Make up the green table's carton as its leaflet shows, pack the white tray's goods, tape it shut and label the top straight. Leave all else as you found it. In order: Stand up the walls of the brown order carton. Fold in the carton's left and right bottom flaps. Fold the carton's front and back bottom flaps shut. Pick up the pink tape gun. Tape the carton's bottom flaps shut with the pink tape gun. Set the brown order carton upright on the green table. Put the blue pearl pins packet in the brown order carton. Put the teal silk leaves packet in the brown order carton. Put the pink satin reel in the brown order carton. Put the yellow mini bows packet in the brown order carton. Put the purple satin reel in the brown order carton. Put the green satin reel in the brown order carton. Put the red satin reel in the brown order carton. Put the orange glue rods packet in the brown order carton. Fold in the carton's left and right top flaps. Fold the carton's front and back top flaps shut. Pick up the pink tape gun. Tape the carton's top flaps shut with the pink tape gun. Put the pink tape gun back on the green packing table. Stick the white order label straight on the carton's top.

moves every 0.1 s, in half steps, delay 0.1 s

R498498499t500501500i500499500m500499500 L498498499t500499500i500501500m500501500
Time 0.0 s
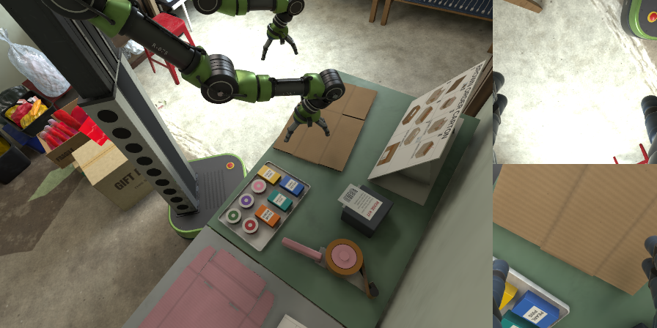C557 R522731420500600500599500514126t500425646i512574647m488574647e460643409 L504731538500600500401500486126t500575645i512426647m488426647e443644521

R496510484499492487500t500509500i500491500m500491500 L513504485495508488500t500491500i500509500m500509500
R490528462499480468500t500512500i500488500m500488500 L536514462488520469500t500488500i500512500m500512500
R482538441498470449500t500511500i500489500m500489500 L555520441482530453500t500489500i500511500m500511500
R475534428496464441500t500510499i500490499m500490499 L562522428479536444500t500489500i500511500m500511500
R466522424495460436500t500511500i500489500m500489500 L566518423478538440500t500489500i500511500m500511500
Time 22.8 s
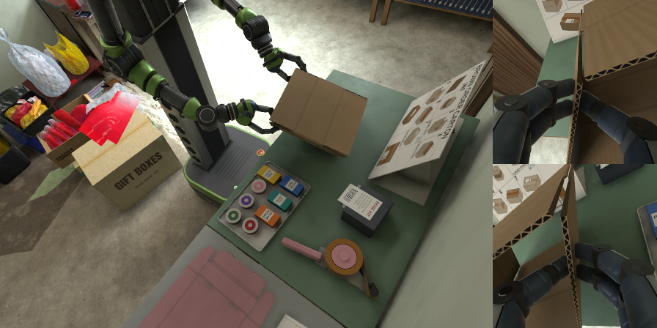C557 R495708419581554477448545427000t500492644i512506646m488506646e373652460 L524703475581554477449546428000t500508644i512494646m488494646e436648568

R513412491496498544500 L532416482494498548500
R516420488497496547500 L537424479496498549500
R518428487499494548500 L542432477498496549500
R520436483500494550500 L546438476501494548500
R522444481502494551500 L550446473503492549500
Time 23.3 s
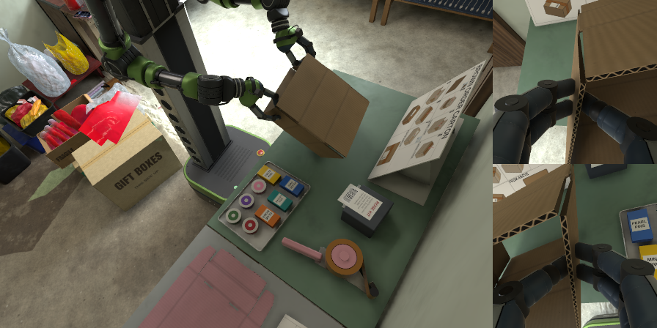C557 R498692417560577477439525425000t500492644i512506646m488506646e377653456 L531688471559577477438525426000t500508644i512494646m488494646e443654550

R523450479505492549500 L551454469503490549500
R525458478505490549500 L553462467505490549500
R528466475507488548500 L554470464507488548500
R531474471509486548500 L557476462510488546500
R534480470511486547500 L557484460511486547500
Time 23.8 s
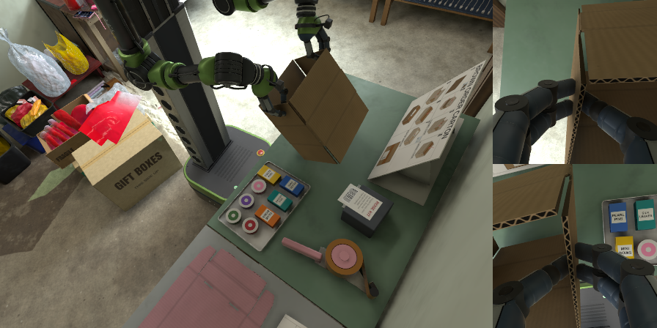C557 R503684412532593484438507422000t500492644i512506646m488506646e400657444 L541681464531594484438507422000t500508644i512494646m488494646e467656532

R534486468513484548500 L558492458512484545500
R537494465516486544500 L557500454516486544500
R540502462521490543500 L558510452521492542500
R543514458526496541500 L557520448524498540500
R544524456528500539500 L555532447526500539500
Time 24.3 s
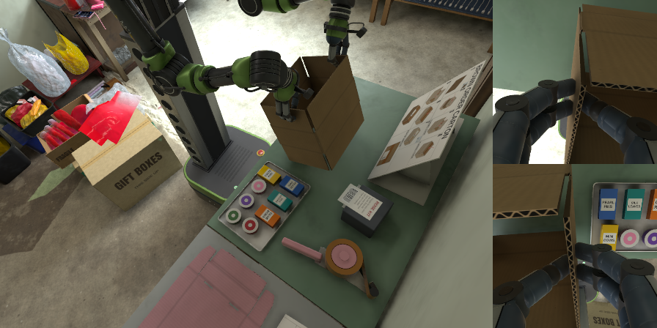C557 R510684404502600498444499417000t500492644i512506646m488506646e426652430 L553683455502600498443500418000t500508644i512494646m488494646e492649516

R544536456529502537500 L552544450526502539500
R543542460525502536500 L549550454525502536500
R531532471519502526500 L534538468518502526500
R517518486t500524485i500477487m500478488 L517520484t500476485i500520489m500523487
R503506497t500510495i500490496m500491496 L501506498503500505500t500489495i500509496m500510495
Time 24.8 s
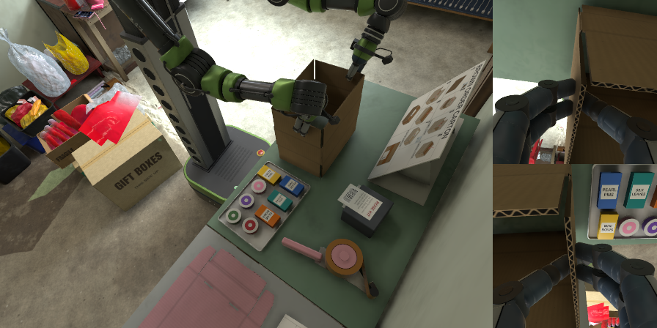C557 R518691397479597514443500418000t500492644i512506646m488506646e444641418 L562692446479597515442500418000t500508644i512494646m488494646e511634502

Rt500499500i500501500m500501500 Lt500501500i500499500m500499500
Rt500499500i500502500m500502500 Lt500502500i500498500m500498500
Rt500498500i500503500m500503500 Lt500503500i500497500m500497500
Rt500497500i500503500m500504500 Lt500503500i500497500m500497500
Rt500491500i500510500m500510500 Lt500508500i500491500m500491500
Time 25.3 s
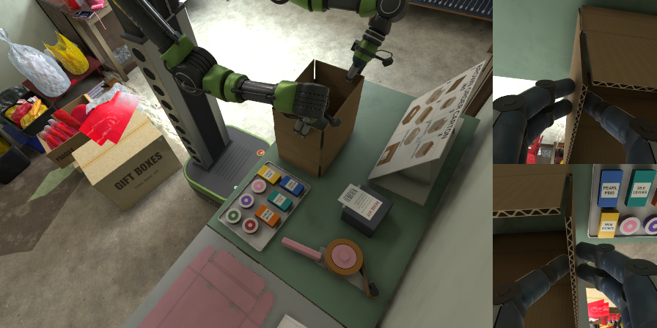C557 R518692397479597515443500418004t500488644i512510647m488509646e444641418 L561692447479597515442500418004t500512644i512491646m488490646e512633501

Rt500491501i500509500
Rt500495501i500506500 Li500493500
Lt500502501
L498498501
hold
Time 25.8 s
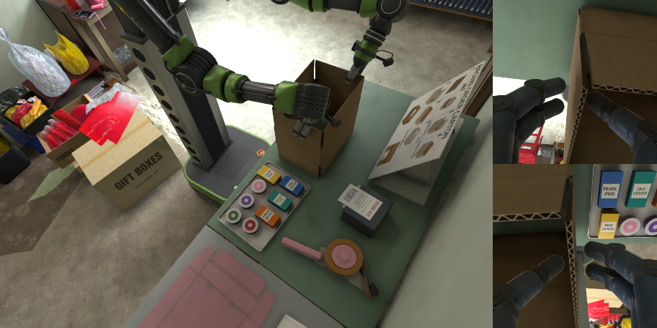C557 R518692397479597515443500418020t500481645i512518647m488518646e444641418 L561692446479597515442500418020t500519645i512482646m488482646e512634501

Rt500497500i500503500m500503500 L500498500
R502482499t500489500i500512500m500511500 L502482499
R506462495t500481500i500520500m500519500 L506462495
R508446494t500475500i500525500m500525500 L508446494
R509440492t500473500i500527500m500527500 L508442494
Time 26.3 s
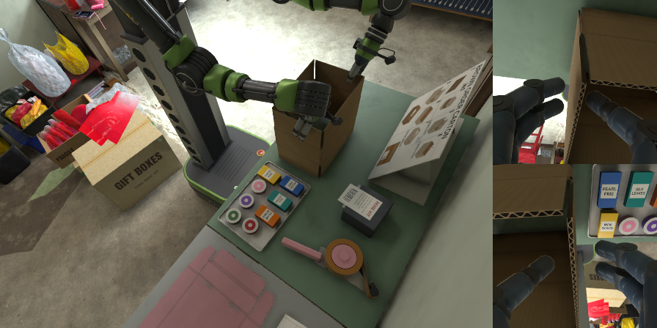C557 R519687396479597515443500418055t500463646i512535647m488535647e445640417 L563687446479597515442500418020t500519646i512482646m488482646e513632501

R507454496t500473500i500528500m500528500 L507454496
R505472497t500474500i500526500m500528500
Rt500479499i500518500m500522499
Rt500487499i500513499m500513499
L498496501
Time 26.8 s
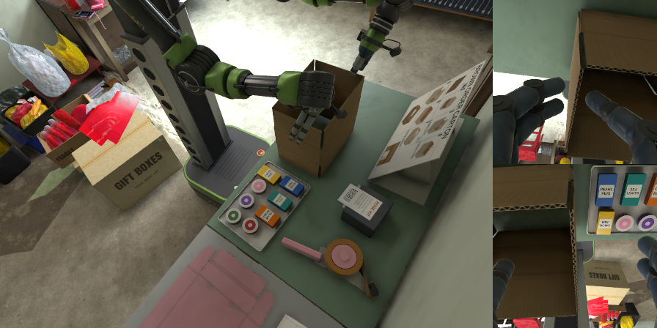C557 R520681396479597515443500418126t500426645i512571647m488573646e447638416 L564682445479597515442500418020t500519646i512482646m488482646e514631500

hold
R501500504500504492500 L504492499493504494500t500498500i500501500m500501500
R510502509502510471500 L524484495474516482500t500493498i500504499m500505499
R517506513504518451500 L542478491459530469500t500498500i500501500m500501500
R518504516506522437500 L550478492450542458500t500494498i500504499m500504499
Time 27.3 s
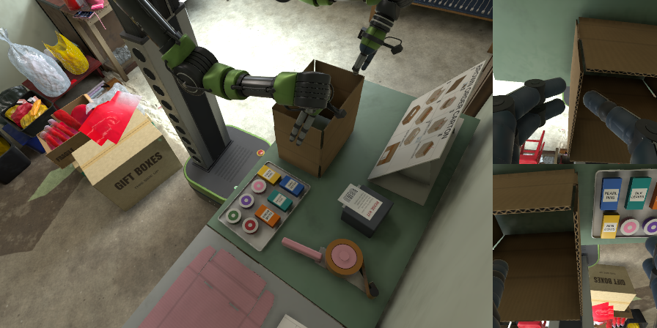C557 R522682396492598516440508421126t500425645i512574647m488574646e442642418 L568680444487599505436496423013t500515645i512484646m488485646e513633502

R512502516505524433500 L548486493451550453500t500484493i500512496m500512496
R506500514503526430500 L545496494456554450500t500501500i500499500m500499500
R502498513502528430500 L541504495461558449500t500494498i500505499m500505499
R499498510501530432500 L538508498464560450500t500509505i500496503m500495503
R497496510500528442500 L532512503469562449500t500506503m500497502
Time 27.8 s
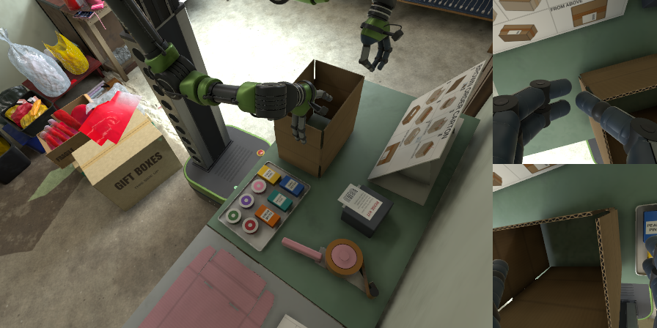C557 R525682399542590515438540433126t500425645i512574647m488574646e421653429 L578679442516595473411502454002t500509643i512489645m488490645e510637508

R496498505499520460500 L526510503471562448500
L519510507473564449500
L514510510475566449500i500499500
R499500502501502498500 L507510510476568452500
L500510515478568452500
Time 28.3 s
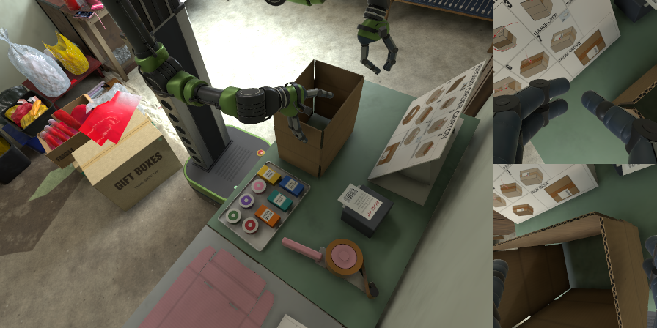C557 R526682400557581510440550438126t500425645i512574647m488574646e413655434 L583681442528578444405530494012t500515646i512486647m488486647e507641513

R498498501 L493508519478570452500
L483506522480570453500
L478506525480572455500
L471508527482572455500
L466512532481572457500
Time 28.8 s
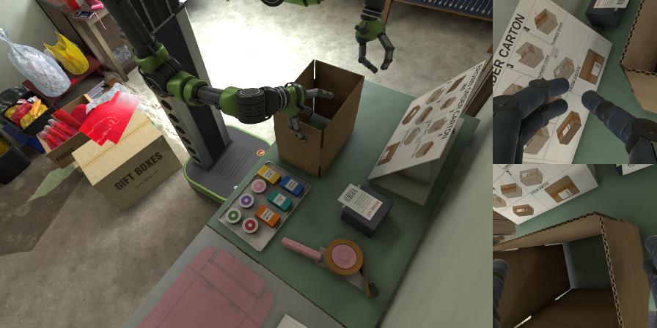C557 R526682400557581510440550438126t500425645i512574647m488574646e413655434 L580683446517560422426560531012t500515646i512486647m488486647e504644518

L460514532481572457500
L453518534481574457500
L448524537483574458500
L445526538483574458500
L442530542484574460500
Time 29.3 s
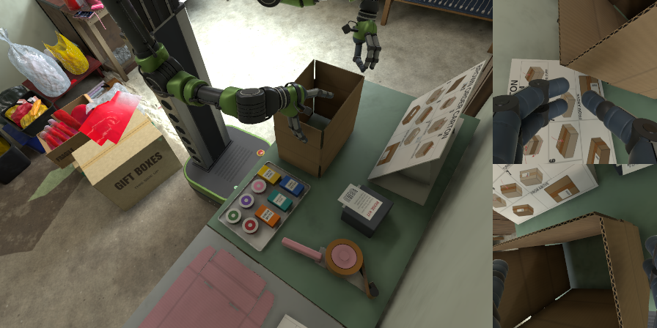C557 R526682400557581510439550438126t500425645i512574647m488574646e413655434 L571687453489548413470582549012t500515646i512486647m488486647e501647522

L448530537485566465500
L462520524490544476500
hold
hold
L498498501501502498500
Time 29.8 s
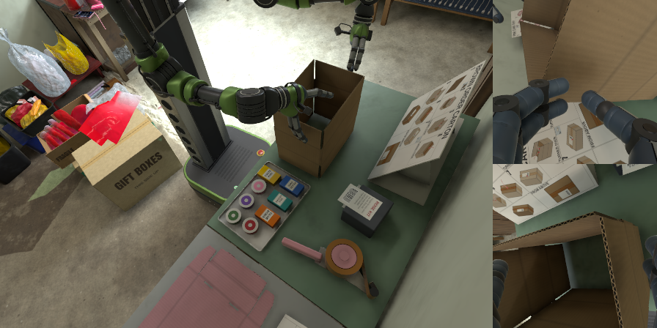C557 R526682400557581510439550438126t500425645i512574647m488574646e413655434 L564691458471545416498588548012t500515646i512486647m488486647e498648524

L498498501
R499498502
R504500514 L490498491
R512500531498502501500 L481498480500502500500
R521504542492502506500 L471498469
R527508545488502511500 L465496461
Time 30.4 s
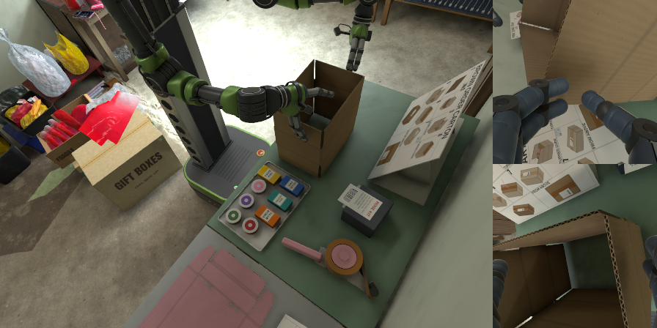C557 R527682402557582509439549438126t500425645i512574647m488574646e413655435 L562691456470545416499588548012t500515646i512486647m488486647e497648523

R528512541485500515500 L464500458
R528516539483500516500 L463504456
R526520539483500516500m500496502 L465514457
R526526539483500516500m500494503 L466522459i500497501
R526532539482500518500m500492504 L473534465i500496502
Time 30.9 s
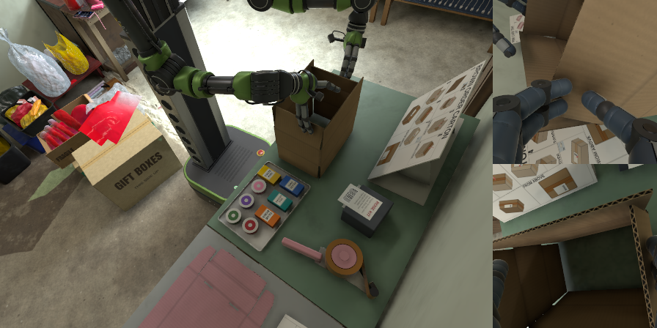C557 R533685410548588499434535433126t500425645i512575646m488580644e418654436 L555692448470545416499588548010t500515646i512489645m488486647e493650521

R524538538482500518500m500489504 L477542472
R523546536480500519500m500488505 L483542479i500499500
R522550531480502519500m500487505 L487534486
R519552528480502519500m500487505 L492522491t500505502i500501500
R518554526482502518500m500488505 L495514496t500507503
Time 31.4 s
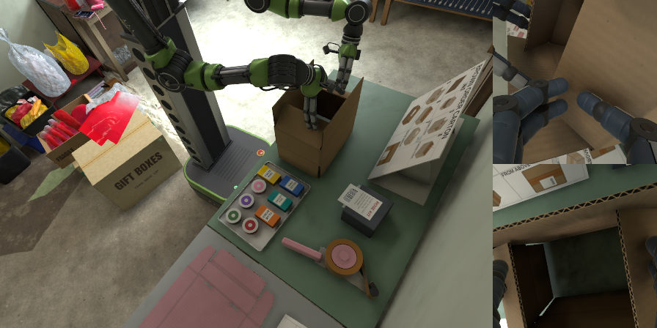C557 R538693416534593485431514429126t500425645i512575646m488577645e425653437 L552698443469545416499588548007t500510644i512485647m488486647e492650520

R512554522482500518500m500488505 Lt500508503
R510552517485500516500m500488504 L498502501t500511503i500498500m500498500
R505548512488500511500m500488504 L495474511497492495500t500516503i500494500m500494500
R502542509m500488504 L490436522491484489500t500515501
R499532504 L471404521485472481500t500505500
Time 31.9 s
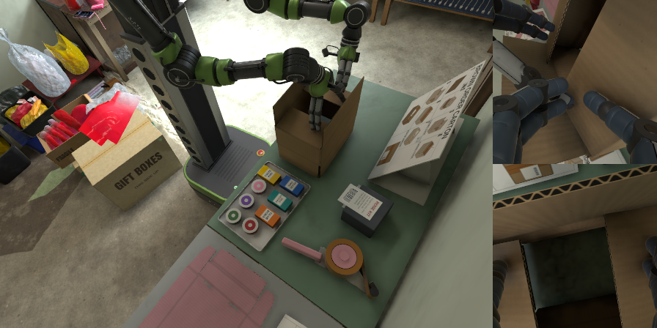C557 R541703419524594474430498429126t500425645i512575646m488573647e430651438 L551698443472545415499588547022t500523647i512483647m488483647e489651522

R495522503m500491503 L451390513478462475500t500497499
L432388505474456474500
L421390506472452475500t500496499
Rm500492503 L411404514470450481500
R498508501 L398422523470450487500
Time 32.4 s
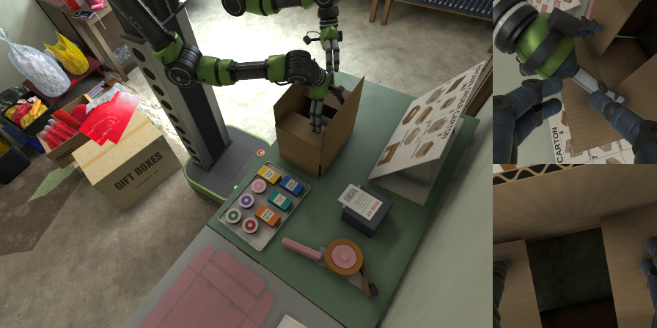C557 R541705419523594473430497429126t500425645i512575646m488572647e430651438 L541676446504534406503594534025t500522646i512480647m488480647e461657536

Rm500493502 L386454528473454499500
Rt500500501 L381486530477460508500
Rm500494502 L408504523483472510500
L446506516
Rm500495502
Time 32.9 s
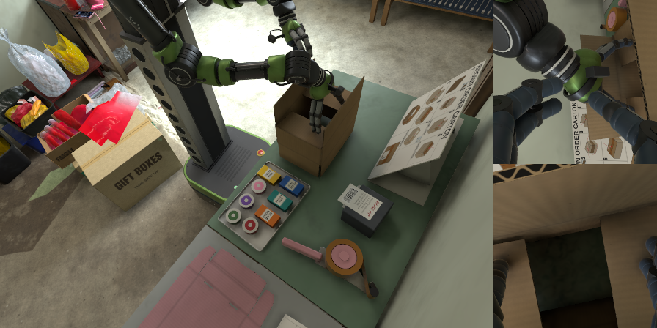C557 R541705420523594474430497429126t500425646i512575646m488571648e431651438 L521669451531520407495598519024t500522646i512480647m488480647e438652555

Rm500496501
hold
Rt500499499m500496501
Rm500497501
L500506500
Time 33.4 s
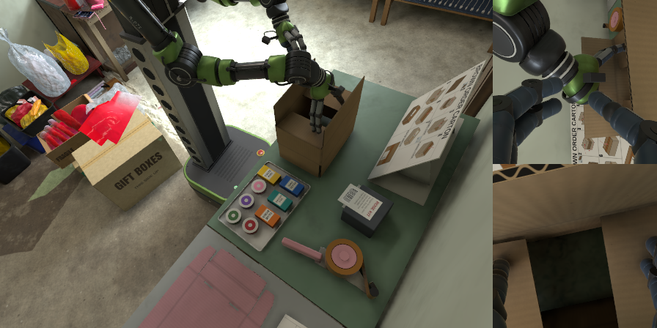C557 R541705420523594474430497429126t500425646i512575646m488572647e431651438 L520670451532519407494598518024t500522646i512480647m488480647e438652556

Rt500499498 L505520497500498500500
Rm500498501 L510534493500496500500
Rt500499499 L517540490
L522538488
Rt500499500m500498501 L531530486500498500500
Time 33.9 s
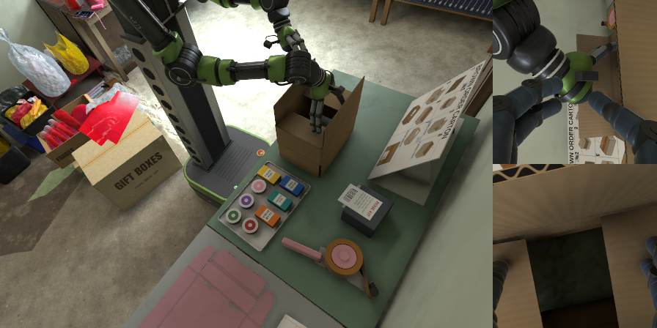C557 R541705420523594474430497429126t500425645i512575646m488573647e431651438 L522675450534519408494598517024t500522646i512480647m488480647e439653554

L537526486502498501500
Rm500499501 L541528487504498501500
L540534491510500503500t500505502
Rt500500501 L537540494515500504500t500508503
Rm500501500 L533544495521500508500t500511503
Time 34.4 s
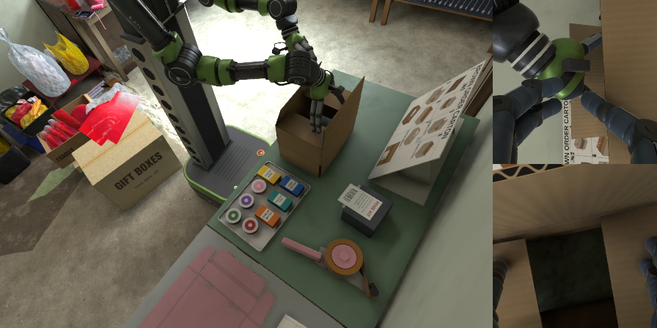C557 R541705420523594473430497429126t500424645i512575646m488572648e431651438 L529680447534521408493598520016t500513643i512480647m488480647e445655548

Rm500501499 L529548494524500509500t500513503
R496498501m500501499 L524550495528500510500t500514503
R496476501m500501499 L517554499530500511500t500516504
R497448503m500501499 L510554501530498513500t500516504
R496420505m500501499 L506548500530498513500t500512503
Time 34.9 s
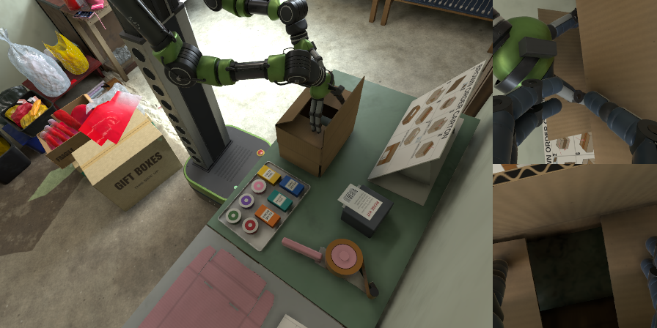C557 R541703420523594474430497429126t500424646i512574646m488573647e431651438 L535690446532538413487592536023t500521645i512480647m488480647e453656542

R496400505500498500500m500501500 L502548501530498511500t500510502
R496390505 L496550501530500511500
R502392499501496502500 L494546500526500510500
R519400485505494506500 L493536502
R539420465509490511500
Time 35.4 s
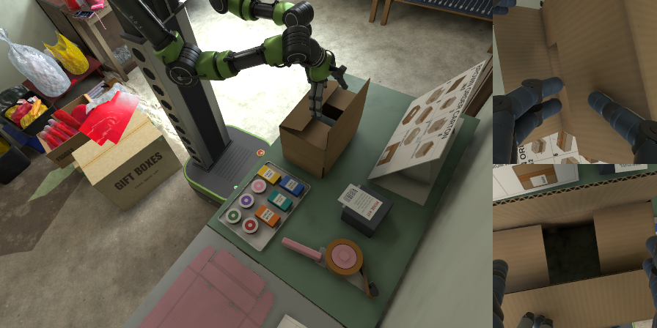C557 R541683421523594475431498428126t500424646i512574646m488575647e434649437 L535699446529556423481583553024t500521645i512480647m488480647e459657538

R559450446513486514500
R563474441514486517500 Lt500510502
R544488456
hold
R504496495502498501500
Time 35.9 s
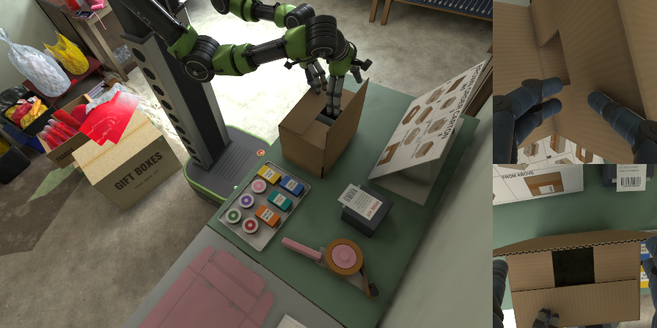C557 R551675411516597484437497422126t500424646i512574646m488574647e450640430 L535700446529558424480581554024t500521645i512480647m488480647e459657538

hold
hold
hold
R523512478503500503500
R543526458506498508500
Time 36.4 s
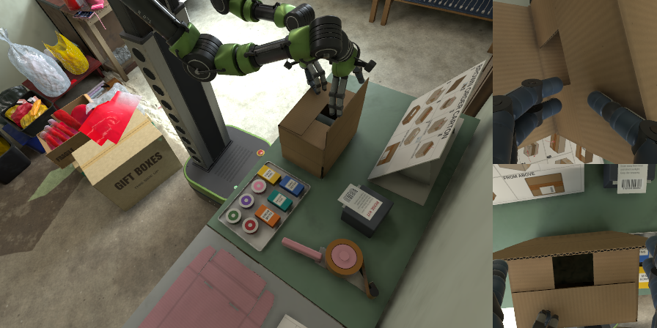C557 R551675411517597484438498422126t500424646i512574646m488574647e451640429 L535700446529558424480581554024t500521645i512480647m488480647e459657537

R544554456506498508500
R525574472
R492562500
R467534522
R450510538501500498500 L495506503
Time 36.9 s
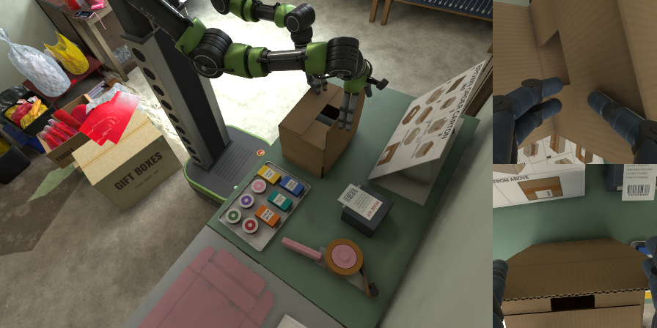C557 R556686406513598487438498421126t500424646i512574646m488574647e455636426 L535700446529558424480581554023t500521645i512480647m488480647e459657538

R442502542
R442508544
R444516542m500499500
R449530539t500501500m500498500
R452544536
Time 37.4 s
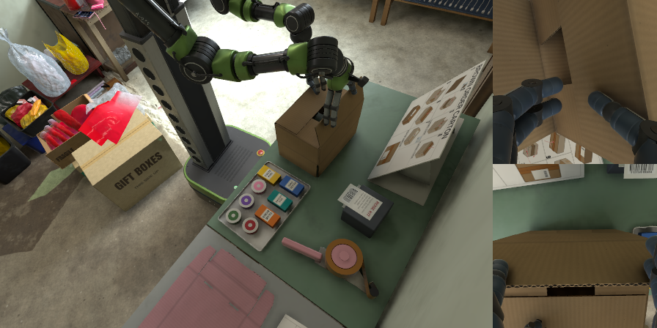C557 R546687414514598487438499421126t500424646i512574646m488575646e444644431 L534700446529558424480581555024t500522645i512480647m488480647e459657538

R460558530t500501500m500498501
R469570522
R480574513m500497501
R488574507t500502501m500496502
R493556502t500503501
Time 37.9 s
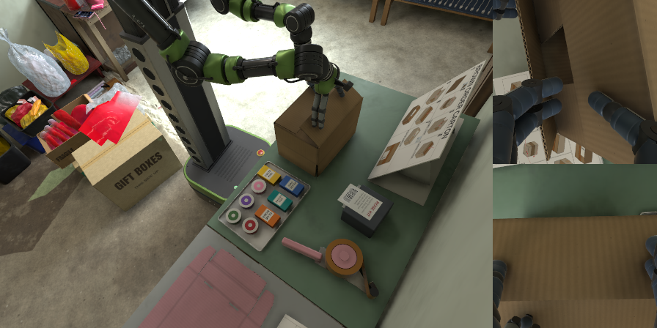C557 R540698419513598488439499421126t500423645i512574646m488576645e438648434 L534700446529558424480581554024t500522645i512480647m488480647e459657537

Rm500495502
Rm500495502
R499510498t500504501m500494502
hold
R501500498t500504502 Lt500509503
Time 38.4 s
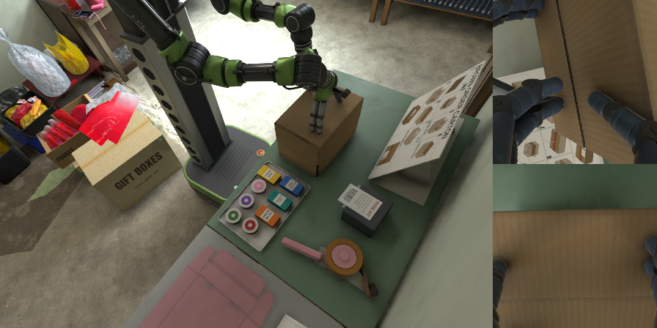C557 R539703419513598488439498421126t500424644i512574646m488576646e438648434 L535700446529558424480582554024t500521645i512480647m488480647e459657537

R504466495m500493503
R511428491 L499504504500500500500
R525408478 L506484500490502497500
R535412471t500502501 L513462498479504492500
R532438474t500499500 L511444497470504489500t500508501
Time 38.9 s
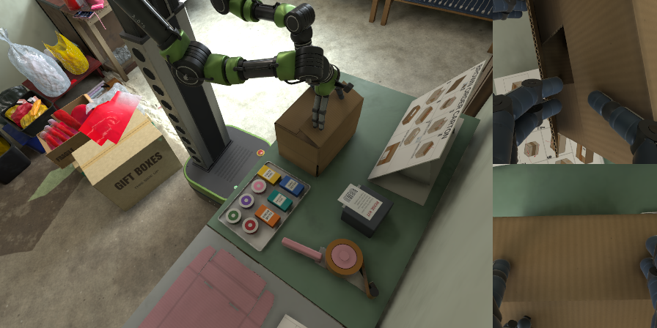C557 R542693417513598488439498421126t500427646i512574646m488570648e442646433 L535699446529556422481583552026t500524647i512480647m488480647e459657538

Rt500498499m500503499 L504436501467502486500t500505500
Rt500498499m500504498 L490434505465502486500t500502500
Rm500504498 L481438509465502486500t500499499
L483454510474500490500t500496499
Lt500494499
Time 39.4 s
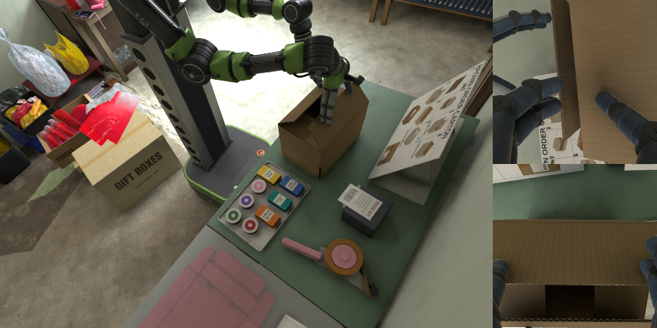C557 R545688414513598488438498421126t500425646i512574646m488573647e444644431 L535686446531534411489594532031t500528647i512480647m488480647e451656543

L495490503t500494499
hold
hold
hold
R500506465480482496500t500508500i500491500m500491500 L516480523488478511500
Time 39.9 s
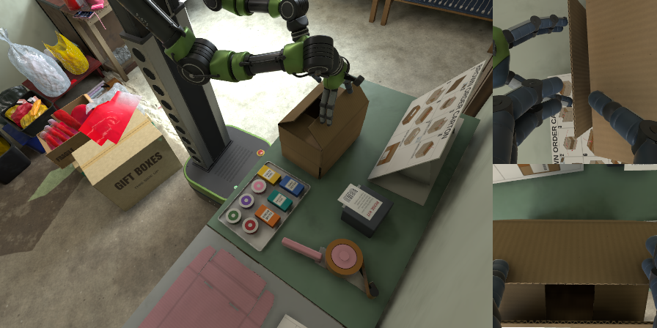C557 R545688414513598488438498421126t500425645i512574646m488574647e445644431 L535684446532530410490595528024t500522646i512480647m488480647e450656544

R502516428458464494500t500512500i500488500m500488500 L536462548479456523500
R504520401444450492500t500511500i500489500m500489500 L553448567472438533500
R504520393440442493500t500511500i500489500m500489500 L560444573469432537500
R502516392438440497500t500511500i500489500m500489500 L564442575466430538500
R501514396440436499500t500511500i500489500m500489500 L565442577464430539500
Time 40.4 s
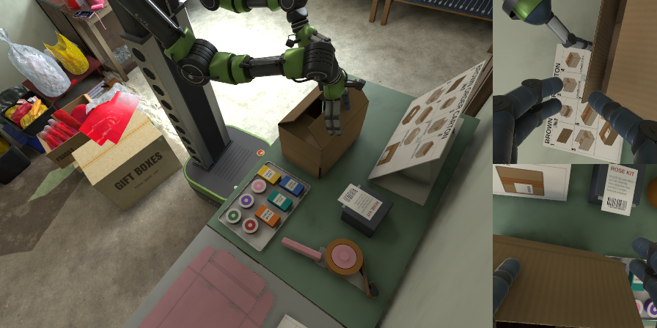C557 R546691398524590464462474411101t500440646i512558647m488558647e444644429 L544675457556525421466594506024t500522646i512480647m488480647e446655545

R499510404443436504500t500511500i500489500m500489500 L567442578462430539500
R497508410444434507500t500511500i500489500m500489500 L567442580460430538500
R495508417447432512500t500511500i500489500m500489500 L569442580458432538500
R493510423450430515500t500511500i500489500m500488500 L568442582458432538500
R489510428453430520500t500511500i500488500m500488500 L570442583457434535500
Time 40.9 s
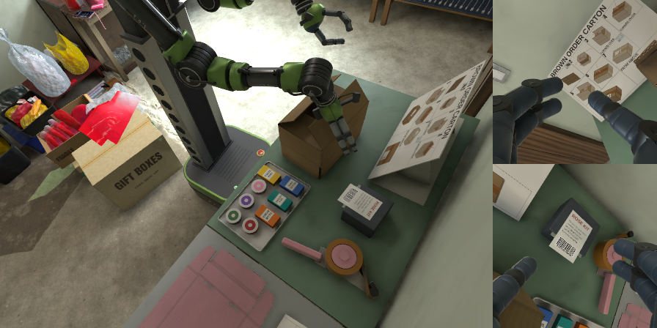C557 R546693378542573446505439421067t500457646i512542647m488541647e443643426 L559664473581527448450577460024t500522646i512480647m488480647e446655542

R486512433456430523500t500504499i500497499m500497499 L570442583455434535500
R482514441457428525500t500516497i500488498m500488498 L571442585453436534500
R476518445461428528500t500503500i500498500m500498500 L568444582453440532500
R472518452466428532500t500515496i500488498m500488498 L547460559466456524500
R467520455469428535500t500497501i500500501m500501501 L524476532
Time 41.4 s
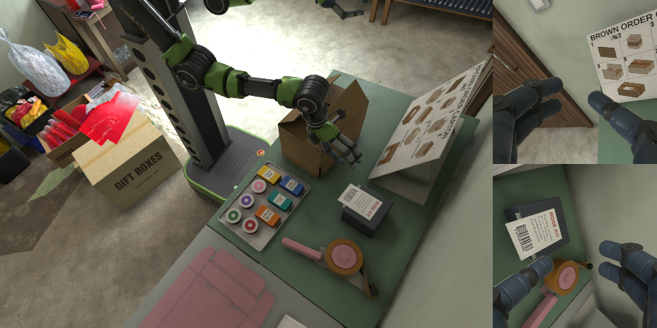C557 R544696365557566451549425457042t500471645i512530646m488529646e443643422 L575653491590537477461545420024t500522646i512480647m488480647e455657538

R460522459472428538500t500496501 L507490512493490504500
R453524461474428540500i500504501
R446526464477430543500
R439526466480430546500
R432526468486432550500m500501500 L498500501
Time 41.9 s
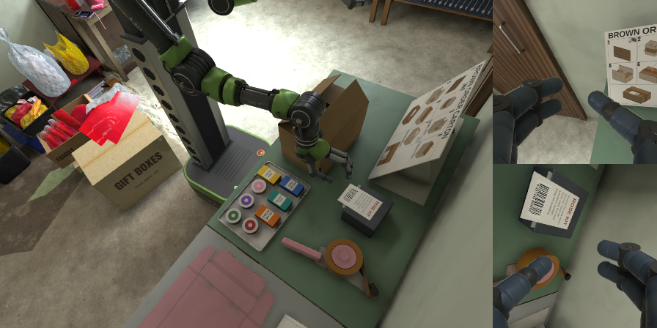C557 R535701357559575469579439504044t500469645i512530647m488530647e442642419 L577651493590539482466539415024t500522646i512480647m488480647e456657537

R426524468489432551500
R420522469493432554500
R413520471494434557500
R406516471498436558500
R402510472502438559500
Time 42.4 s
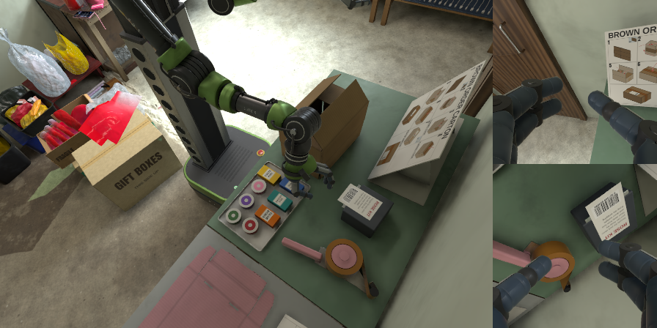C557 R519707351537592488583472548045t500469645i512530647m488530647e441641415 L577651493590539482465539415024t500522646i512480647m488480647e456657537

R398504471505440562500
R400498473506444560500
R426496481506460543500
R457498492504478524500
hold
